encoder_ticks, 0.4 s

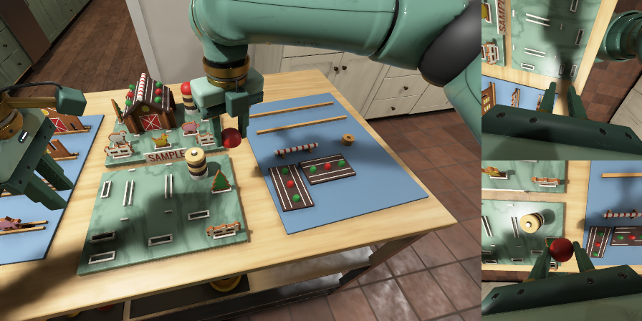R joints 110 21 -90 94 136 -113 94, 497 -61 158, 0 0 -100, 27 -96 0, 43. L joints 103 52 -74 125 148 -130 32, 402 210 180, 0 1 -100, -100 0 0, 23. Torso joints 263. Base. Head -12 49. Camera 175 -16 454, 65 -13 -75, -20 -98 0
3303,2287,1020,3113,3599,759,3123,43,3220,2641,1202,3474,3736,565,2414,23,263,0,0,2048,1916,2603

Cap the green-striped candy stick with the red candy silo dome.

3255,2125,1029,2924,3540,773,3089,39,3222,2640,1202,3474,3739,565,2415,23,262,0,0,2048,1917,2603
